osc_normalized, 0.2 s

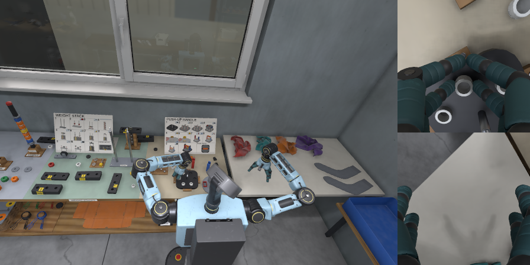R 378 -382 207, -1 0 -100, 65 76 -1, 112, tips 19 -66 131, 19 66 131, -19 66 131, -19 -66 131. L 488 151 35, 13 21 -97, 86 -50 0, 0, tips 19 10 128, 19 -6 126, -19 -17 131, -19 18 131. Base. Camera -457 186 1236, 76 -12 -64, -7 -99 10

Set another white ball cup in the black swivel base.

[0.000, 0.000, 0.000, 0.000, 0.000, 0.000, -1.00, 0.000, 0.000, 0.000, 0.000, 0.000, 0.000, 0.000, 0.000, 0.000, 0.000, 0.000, 0.000, 0.000, 0.000, 0.000, 0.000, 0.000, 0.000, 1.00, 0.000, 0.000, 0.000, 0.000, -0.006, 0.007, 0.000, 0.000, 0.000, 0.000, 0.000, 0.000, 0.000, 0.000, 0.000]
